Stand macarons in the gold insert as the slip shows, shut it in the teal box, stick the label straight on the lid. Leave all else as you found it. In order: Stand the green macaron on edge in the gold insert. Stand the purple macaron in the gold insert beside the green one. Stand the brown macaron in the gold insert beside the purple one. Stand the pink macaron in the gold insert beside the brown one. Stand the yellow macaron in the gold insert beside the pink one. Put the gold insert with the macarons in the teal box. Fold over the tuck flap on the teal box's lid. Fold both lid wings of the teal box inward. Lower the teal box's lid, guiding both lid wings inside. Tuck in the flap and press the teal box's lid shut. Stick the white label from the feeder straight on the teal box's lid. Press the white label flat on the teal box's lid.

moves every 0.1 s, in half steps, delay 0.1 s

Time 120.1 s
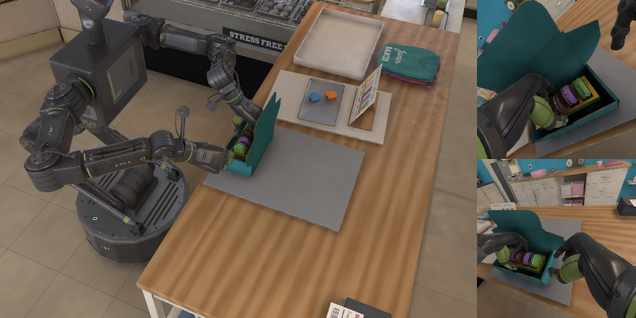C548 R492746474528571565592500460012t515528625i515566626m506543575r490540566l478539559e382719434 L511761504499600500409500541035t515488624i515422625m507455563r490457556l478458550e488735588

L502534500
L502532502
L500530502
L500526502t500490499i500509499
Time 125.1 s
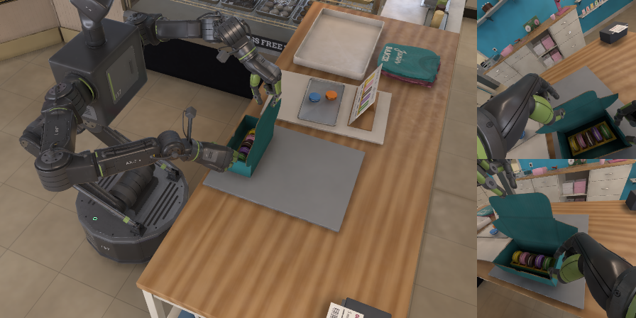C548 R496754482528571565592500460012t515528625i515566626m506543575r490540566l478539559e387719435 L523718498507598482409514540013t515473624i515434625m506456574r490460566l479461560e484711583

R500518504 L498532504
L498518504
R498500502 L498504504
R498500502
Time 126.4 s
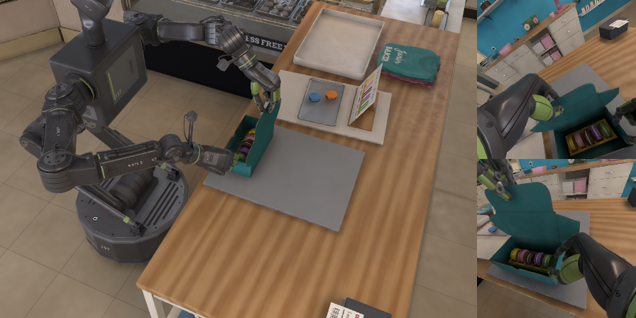C548 R496759483528571565592500460012t516527624i515566626m506543575r490540566l478539559e388721435 L523725498507598482409514540000t515463624i516443626m506456574r490460566l479461560e486715585

Lt500496500i500505500m501500500
Lt500498500i500502500
Lt500494498i501508497m500500499r500499499l500500499
Rt497499500 Lt501487494i502513494m500500497r500500497l500500497
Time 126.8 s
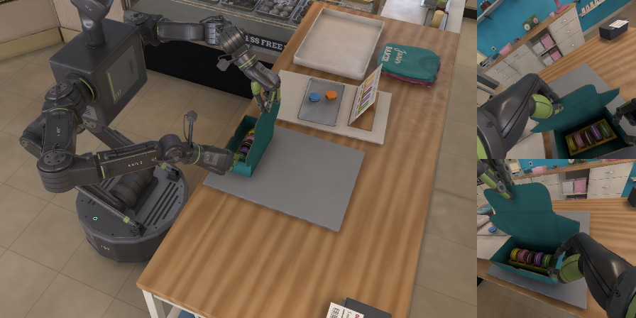C548 R496758483528571565592500460012t516528625i515566626m506543575r490540566l478539559e388721435 L523725498507598482409514540000t515461625i516447626m506456574r490460566l479461560e486715585

Ri499501499 Lt502483492i503517492
Lt502483493i503516493m500500497r500500497l501500497
L498496502498500496500m500500497r500500497l501499497
Rt497499499 L494496504493500484500t499484494i498516493m500500497r500500497
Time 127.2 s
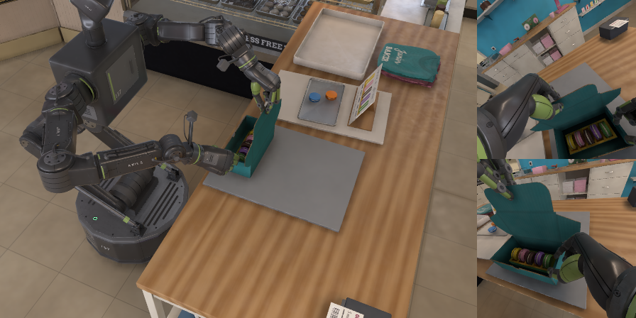C548 R496759483528571565592500460012t516527625i515566625m506543575r490540566l478539559e388721435 L523725498507598482409514540000t517460624i522448625m506456571r490460563l479461557e486715585

Ri500500501 L489498509488500471500m500500497r500500497l500500498
L485500511483500465500m500500497r500500497l500500498
Rt498501500 L487504511483500465500
Rt500508498i501493498m500500498r500500499l501500499 L489504509485500465500t501484494m500500497r500499498l500499498e512522533
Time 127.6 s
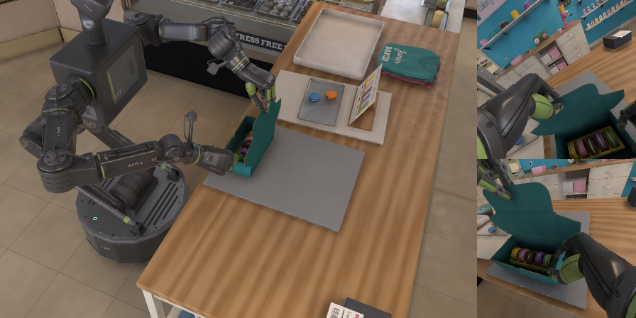C548 R496759483528571565592500460013t515527624i515567626m506543575r490540566l478539559e388721435 L521725499524594474414533538000t517459624i519448626m506456567r490460559l479461554e489720591

Rt501514497i502487496m500500497r500500497l501500497 L490506507486500467500e510522531
Rt500510498i501490497m500500497 L492508505486500469500e506524524
R500500502500502500500t499492502i499506502m500500502r500500501l500500501e498502500 L494510504486500471500m500499498r499499499l500499499
R498498502t498487503m500500502 L490510505490500479500
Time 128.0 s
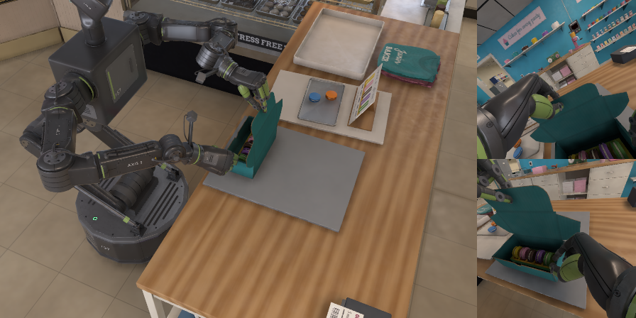C548 R496759483528571565592500460000t516539622i517556622m506543572r490540563l479539557e388721435 L520726500546581464425557533000t517459624i519447626m506456564r490459558l479460552e491725598

R500496502t498486503i499510503m500500502 L490512507497502490500
Rt499495501i499503501l500500501 L488516507500502496500t501485494i501518492r500498499l500499500
Ri499502500 L488518507500500496500
Rt499496500 L488522507
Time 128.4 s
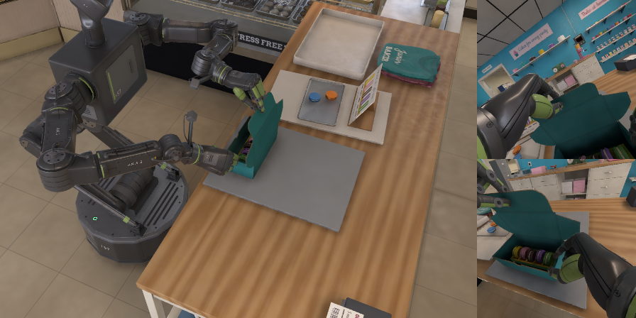C548 R496759483529571565591500459011t515528624i515566626m506543574r490540566l479539559e388720435 L518727500554574460432566531000t516458624i518447626m506455563r490458557l478458551e491727600

L491526509
L493530509t502488495
L492532507t502491497i503514495
L491524509502498504500t501496499i501505499
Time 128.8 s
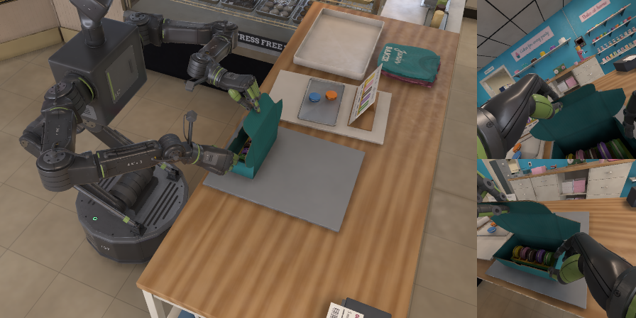C548 R496759483529571565591500459012t515528624i515567626m506543574r490540566l479539559e388720435 L515730502556573459433568530000t515458623i516446626m506455563r490457556l478458551e491730601

Rt499496501 L487514509502498506500t500499499i499498500
L488512507505500508500t500500499i499496500
L492514507505500508500t500502499i499495499
L494518506505500510500t500512500i499488499m500501505r500501502l501502503
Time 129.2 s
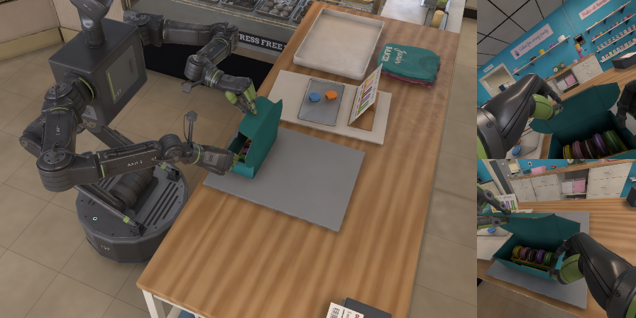C548 R496759483529571565591500459012t515527624i515566625m506543574r490540566l479539559e388720435 L512733503554574460431566530000t515461624i516444626m506455563r490457556l478458551e491731602

L494520506507500514500t500515500i499488498m500501504r500502506l500501503
L494518504507500514500t500509501i499489499m500501507r500501504l500501504
L496518504507500514500i499495499m500500504l500501502
L498516504507498514500m500500506r500500502l500500502
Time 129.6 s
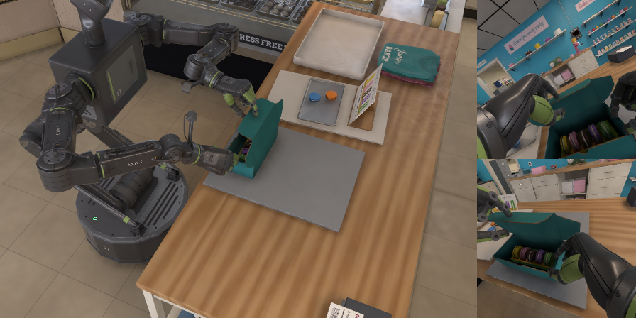C548 R496759483529571565591500459012t515527624i515566625m506543574r490540566l479539559e388720435 L511736504549579462428561533014t515473624i515432625m506456567r490459560l478459554e491732601

L502516504507498512500t500499500i499502500l501502503
L502514502505500512500i500504501m500500503r500500502
L504514502505500512500i500505501r500500502l501501503
L504514502505500510500i500506500r500500502
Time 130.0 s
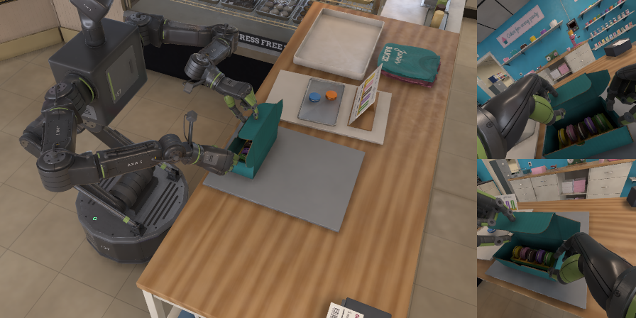C548 R496759483529571565591500459012t515527624i515566625m506543574r490540566l479539559e388720435 L510739504543583465423554534016t515473624i514427624m506457573r490459563l478461557e491732601

L504514500505500510500i500506500r500500502
Li500506500
Li500505500r500501501
Ri499501499 L500500502r500501501
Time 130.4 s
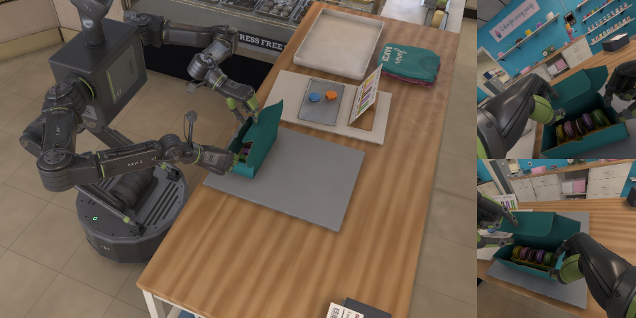C548 R496759483529571565591500459012t515527624i515566625m506543574r490540566l479539559e388720435 L511742504537587468420548536013t515473624i515433625m506457574r490459565l479461559e491733600

hold
hold
L496498504
Ri500501501 L481492511500500502500i500499500
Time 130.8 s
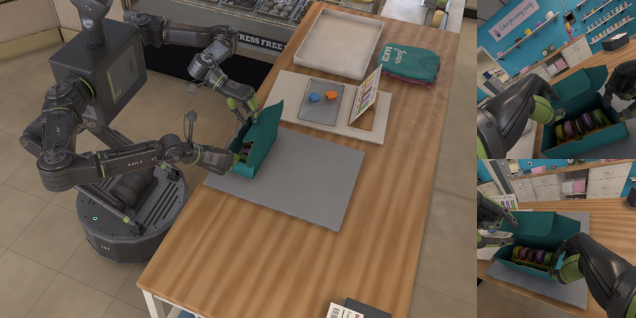C548 R496759483529571565591500459012t515527624i515566624m506543574r490540566l479539559e388720435 L511742504537587468420547536012t515473624i515436625m506456574r490460566l479461559e491733600

L466484522498500506500e503488512
L467480538495500510500
Rt498497501 L480480554491502517500
L513486571486502523500i500499500
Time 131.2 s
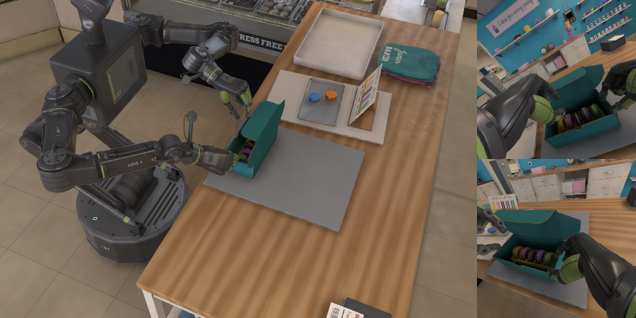C548 R496759483529571565591500459013t516527624i515567625m506543574r490540566l479539559e388720435 L505740508533588466418545535012t515473624i515435625m506456574r490460566l479461559e492731603

R498496504t498497501 L542490585482502529500
R498484504i500499500 L555492592482504533500e492524611
R498468502 L555492592482504533500e485520605
R497456492t500501499 L557492590482504533500e481518594
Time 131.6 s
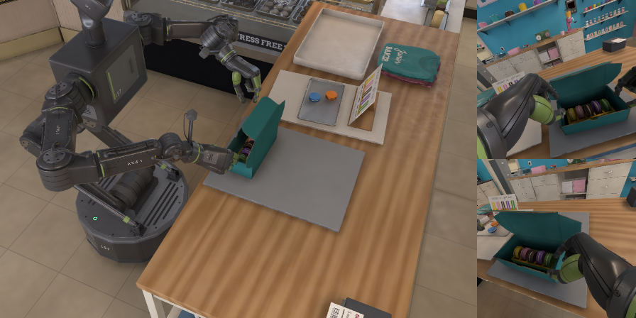C548 R496756483529571565591500459016t514524625i515567625m506543574r490540566l479539559e388720435 L512737527511588454410529532013t515473624i515434625m506456574r490460566l479461559e491736623

R492454478498502500500t501503499 L556498580482504531500e478520580
R489440461496506500500 L562494554482502527500
R486436445494510502500 L566502523486502527500
R493440436494510502500 L568506497488502523500
